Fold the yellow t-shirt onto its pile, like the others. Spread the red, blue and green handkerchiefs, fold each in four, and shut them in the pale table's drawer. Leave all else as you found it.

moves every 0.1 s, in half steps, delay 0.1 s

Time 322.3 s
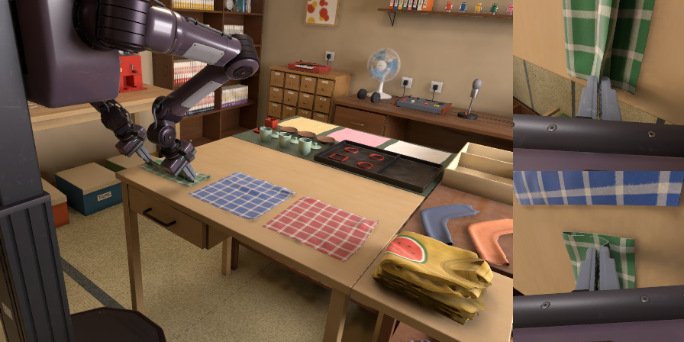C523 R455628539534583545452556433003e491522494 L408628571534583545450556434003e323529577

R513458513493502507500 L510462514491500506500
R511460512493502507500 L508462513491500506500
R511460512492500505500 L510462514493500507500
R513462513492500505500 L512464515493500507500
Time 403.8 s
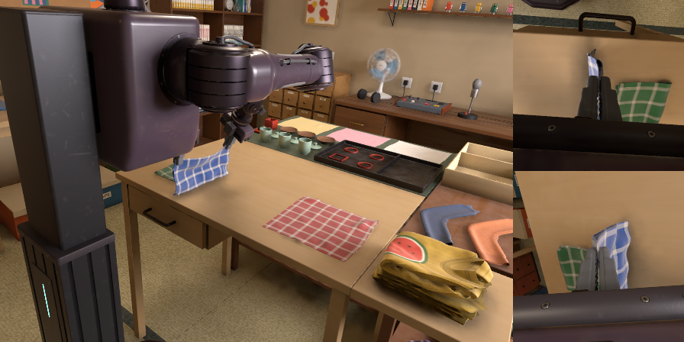C523 R482608557467586539569550448003e535524464 L448608512488599509421485560003e410497544

R520518480 L520518480503500502500
R520518480496500499500 L520518480502500504500
R519520479496498499500 L519520479502500504500
R519520479497498498500 L519522479503500502500
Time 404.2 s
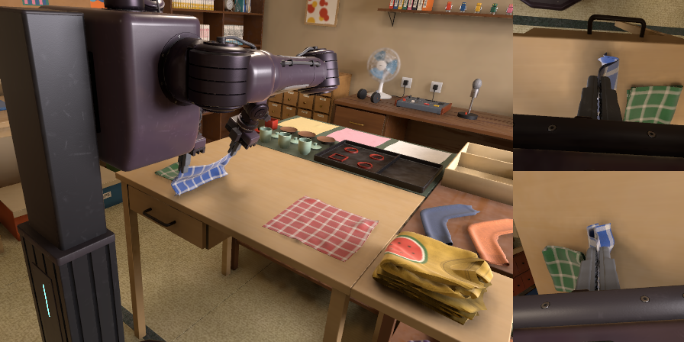C523 R486613553467588535570548447003e537526463 L453613508485598511422482560003e422500542

R520522480495498497500 L520522480503500502500
R521522478 L519522479502500504500
R519520479496500499500 L519522479502500504500
R519520479494500498500 L519520479505500503500
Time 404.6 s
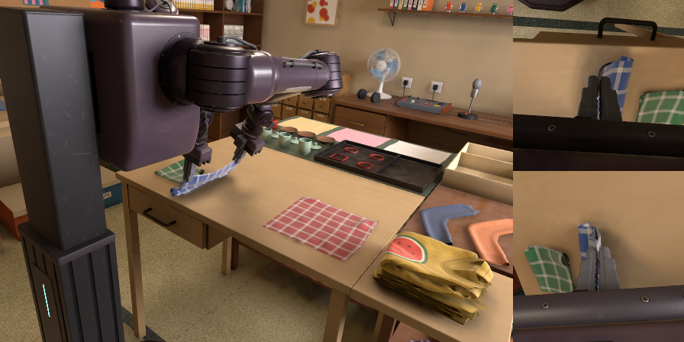C523 R491618548468589532571545446003e538527461 L457618504483598512422479559003e432505539

R518520480495498497500 L516520482
R516520482497498498500 L515520484502500501500
R515518481496498499500 L515518484501500503500
R515518481 L515518481502500504500
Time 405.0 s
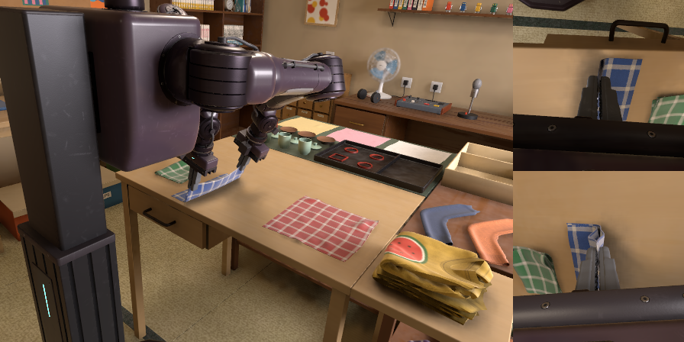C523 R495622545468591528572542445003e539528460 L461623500481597514423476559003e439510536

R515518481496500499500 L515518481
R514518483 L514518483502500501500
R513516484497498498500 L511516486502500501500
R510514488497498498500 L509514487502500501500
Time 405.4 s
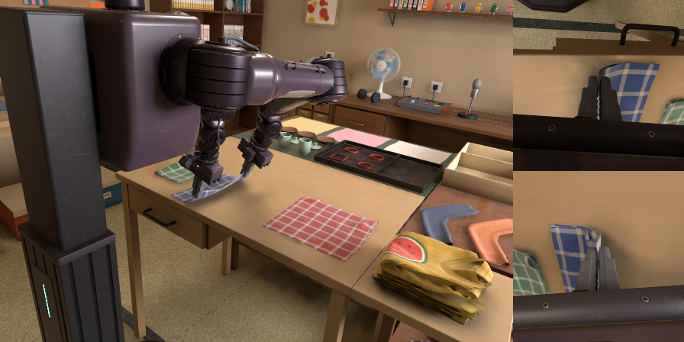C523 R498627541469592525573540445003e540530459 L465627497479597516423474558003e445514532

R509512489497500498500 L508512488502500501500
R509512487497500498500 L510512488
R509512487 L509512487
R508510488498500499500 L508512488502500501500
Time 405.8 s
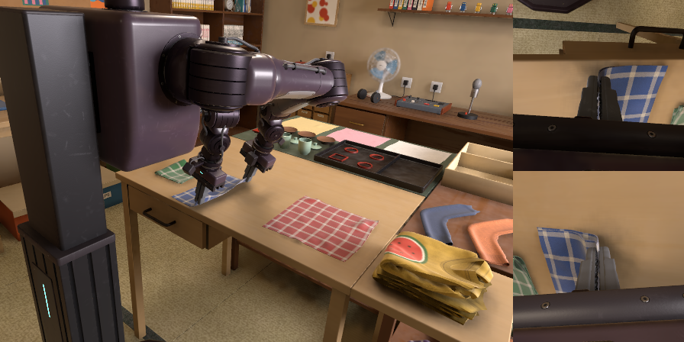C523 R500630539470592523574538444003e541531458 L467630494479596516423473558003e449517529

R504506491 L504506493
R501502496498500499500e494494506
hold
R497496501
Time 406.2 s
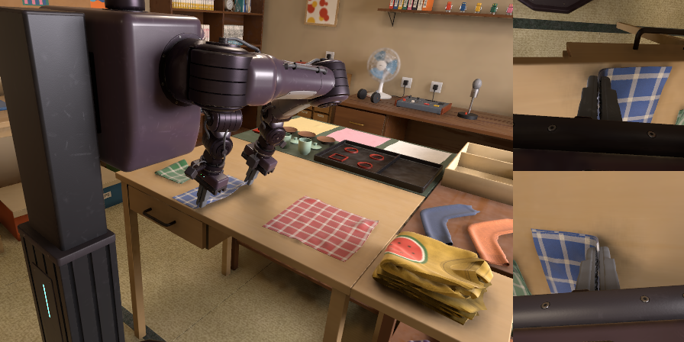C523 R501631538470593522574537444003e541530458 L468631494478596517423472558003e450518528

hold
hold
R495500492 L495500492
R492500487 L492502487
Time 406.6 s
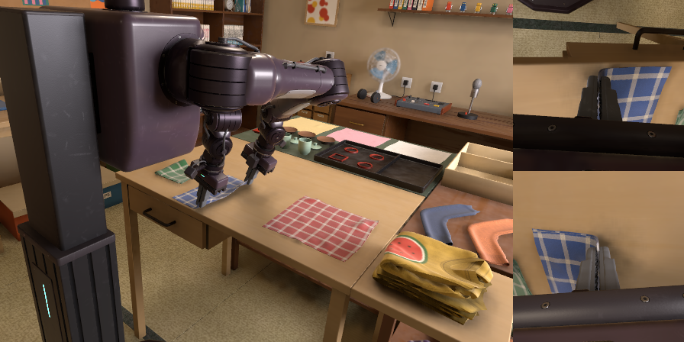C523 R501631537470593522574537444003e541530458 L467631493478596517423472558003e450518528

R491500485 L491502485e507500493
R493500486 L491500485
R491500485 L491500485
R491500485 L491502485
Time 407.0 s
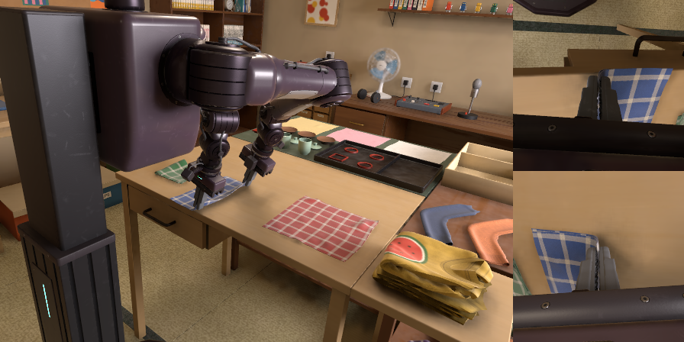C523 R499631534470593522574537444003e542530457 L466631490478596517423472558003e452518526

R493502486 L493500486
R493502486 L493500486
R491500485 L491500485
R492500487503500499517 L493500486499500502517
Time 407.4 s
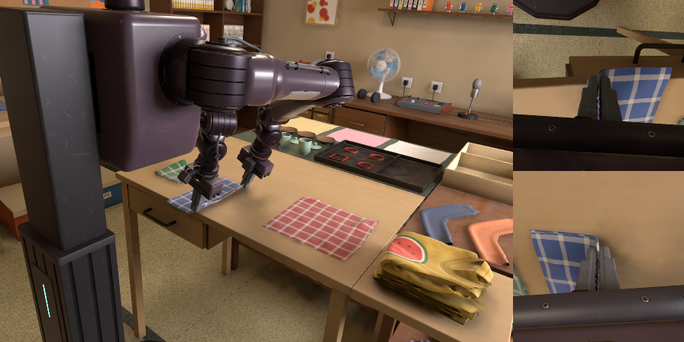C523 R498632531470593522574537444003e544530455 L464632487478596517423472558003e453519525

R497500491 L495500490
L499500494
R501498496 L501500498
R501498496498498499500 L502500497499500497500
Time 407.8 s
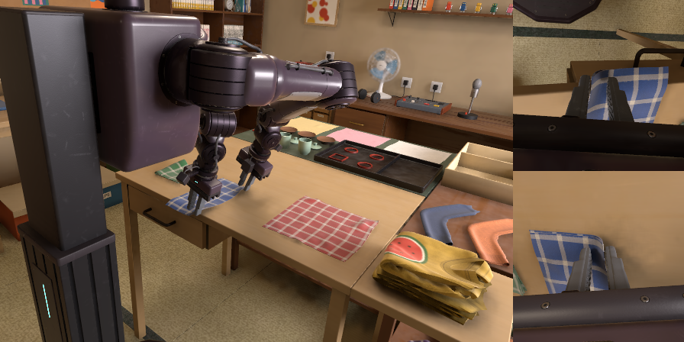C523 R498632530470593523574538444020e545530454 L464632486477596516424472558020e453520525

R506498494497500498500 L504500493498500496500
R511498490494500494500 L509498489495500492500
R513498487495500492500 L512498489494500491500
R512498489495500492500 L512498489494500491500
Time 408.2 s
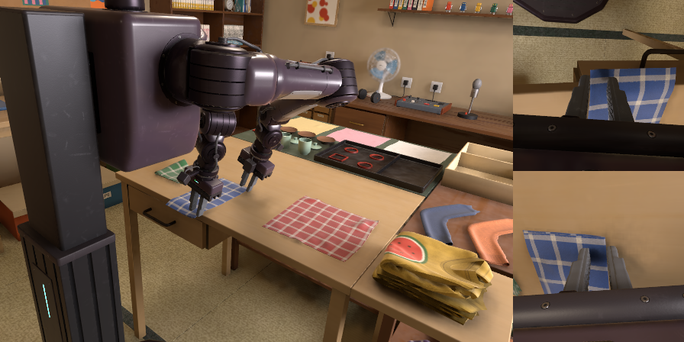C523 R500632528474594520575533443020e545529454 L466632484482597513422477559020e452520526

R513498487493500493500 L513498487494500491500
R513494487494500491500 L512496489494500491500
R518482483494500491500 L503482488497494486500
R521468478492500490500 L494468487500486481500
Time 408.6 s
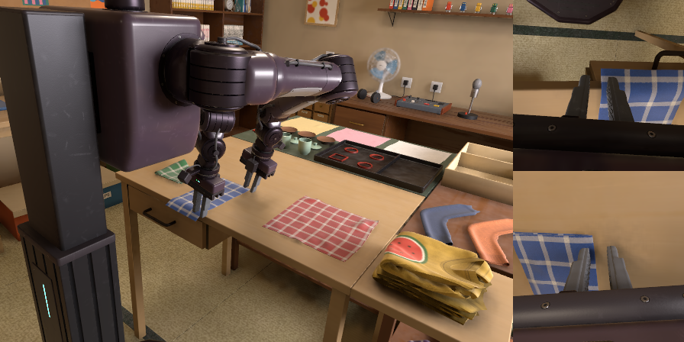C523 R504630525479597516577526442020e545526454 L469630481490599509420486558020e450519528

R524462478492500490500 L490464486500484481500
R521464478492500490500 L490466489502484482500
R513478487495500492500 L493478493502490489500
hold
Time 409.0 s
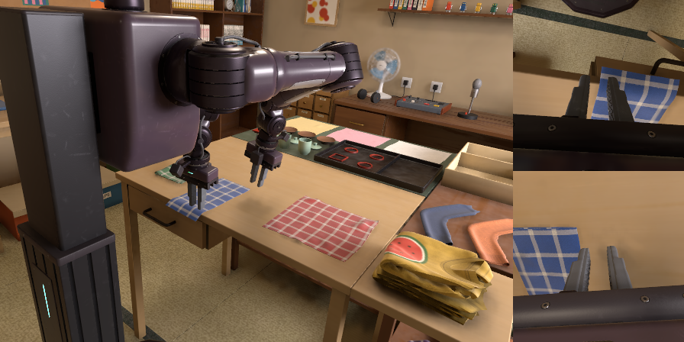C523 R508623521486598511579518441020e546520453 L467623479501600510413496549020e447516531

hold
hold
R498498499
hold
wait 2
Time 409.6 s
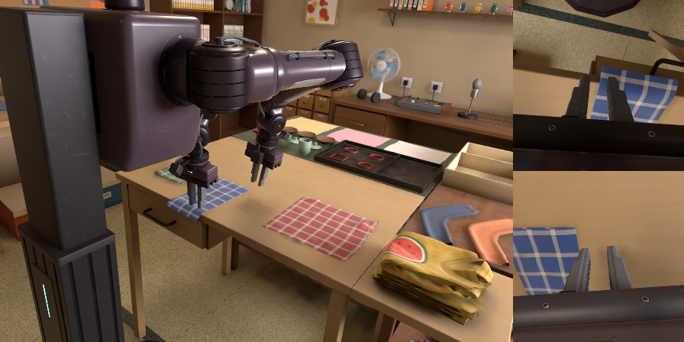C523 R509623522486598511579517441020e545520454 L467623479501600510413496549020e447516531

hold
L498500499
Re496496507 Le500494500
R498500499e493492507 L498502499e504490498
Re495492508 L498502499e504492498
Re492490509 Le503492499
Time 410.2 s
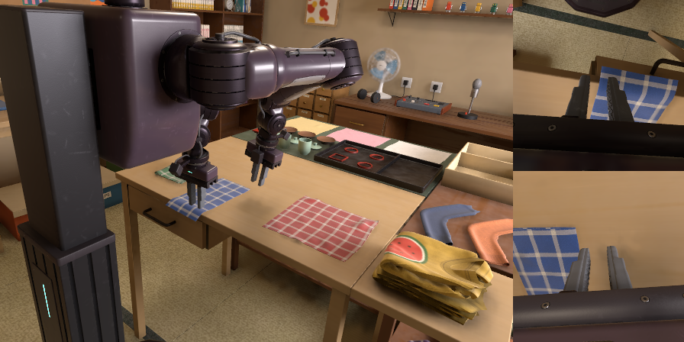C523 R509623522486598511579517441020e545518454 L467624479501600510413496549020e448514530

Re491488511 Le502488497
R498500499500500500500e491486511 Le504488498
Re492488509 Le501490498
R498498499e490488508 L498498499e501488498
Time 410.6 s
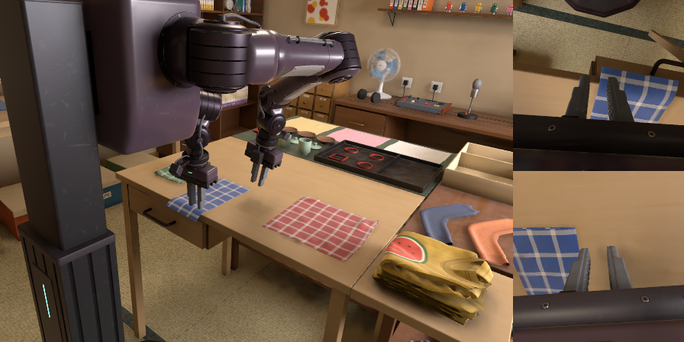C523 R509623522486598511579517441020e543515456 L467624479500599510413495549020e449512529

Re490490508 Le504488498
Re493492507 L498498499e499490497
R499498497e495494504 Le499494502
hold
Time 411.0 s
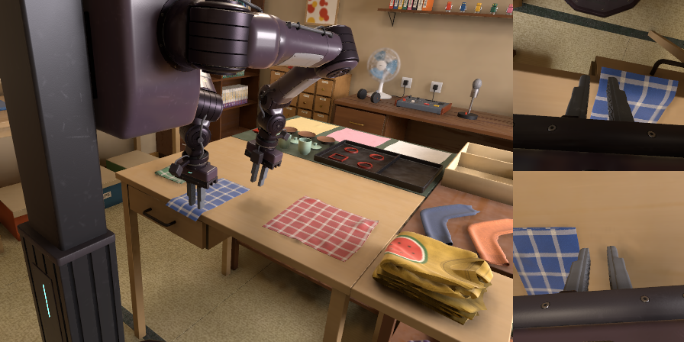C523 R509623522486598511579517441020e542512457 L467624479501600510413496549020e450510528

hold
hold
R498496499
hold
hold
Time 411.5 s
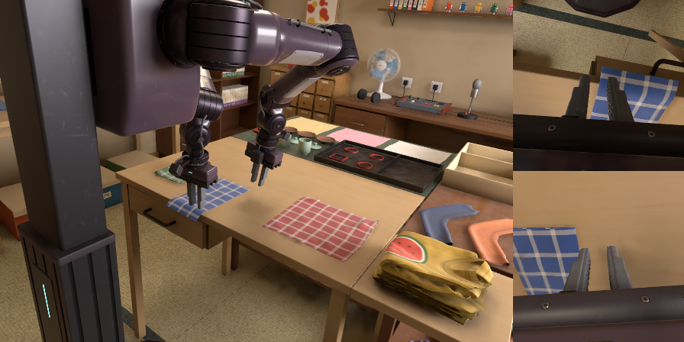C523 R509623522486598511579517441020e542512457 L467624479501600510413496549020e450510528

R501498498 L491498503498494496500
R504498498 L486498507495488492500
R507498497499500497500 L482498510497486491500
R508498498 L480498509497486491500
